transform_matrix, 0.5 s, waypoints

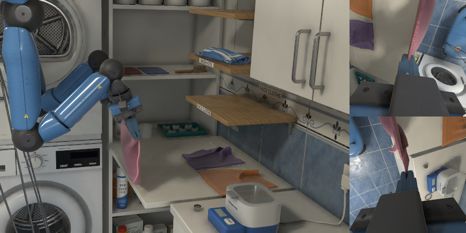R 407 -241 231, 35 -1 -94, 94 -4 35, 3. L 414 -17 231, 36 -2 -93, -93 4 -36, 3. Base. Camera -9 -1657 677, 35 90 -25, 94 -35 3
right matrix: 0.039 0.935 0.352 0.407 0.999 -0.037 -0.012 -0.241 0.001 0.352 -0.936 0.231; gripper: 0.003
left matrix: -0.042 -0.933 0.356 0.414 -0.999 0.038 -0.019 -0.017 0.004 -0.357 -0.934 0.231; gripper: 0.003
base: 0.000 0.000 0.000

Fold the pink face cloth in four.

right matrix: 0.037 0.970 0.239 0.429 0.999 -0.036 -0.011 -0.241 -0.003 0.239 -0.971 0.193; gripper: 0.005
left matrix: -0.040 -0.970 0.241 0.435 -0.999 0.037 -0.014 -0.016 0.005 -0.241 -0.970 0.194; gripper: 0.000
